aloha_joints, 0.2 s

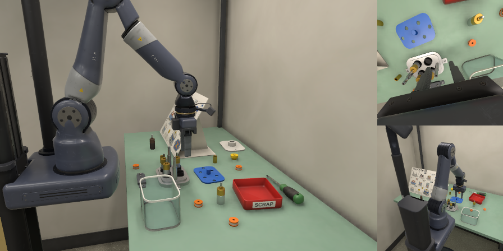R joints 6 25 110 1 45 -7, 402 -31 955, 0 1 -100, 1 -100 -1, 45. Torso joints 540. Base. Camera 212 -859 1276, 23 94 -27, 97 -23 0
[0.098, 0.436, 1.923, 0.012, 0.780, -0.114, 0.41, 0.540, 0.000, 0.000, 0.000]

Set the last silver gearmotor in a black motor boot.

[0.205, 0.503, 1.815, 0.002, 0.819, -0.215, 0.41, 0.540, 0.000, 0.000, 0.000]
